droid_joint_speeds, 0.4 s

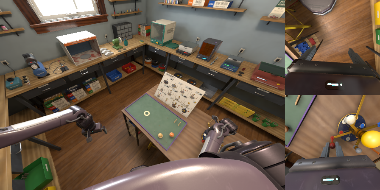R joints -4 -4 58 98 23 -93 112, 224 -539 135, 0 0 -100, -25 -97 0, 19. L joints 76 42 -113 87 -57 -9 134, 458 234 140, 0 0 -100, 0 100 0, 110. Torso joints 925. Base. Camera 131 -21 854, 64 -17 -75, -26 -97 0

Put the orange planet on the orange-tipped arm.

[-0.02, 0.01, -0.02, 0.05, 0.01, -0.04, 0.01, 0.71, 0.00, 0.00, 0.00, 0.00, 0.00, 0.00, 0.00, 0.00, 0.000, 0.000, 0.000, 0.000]
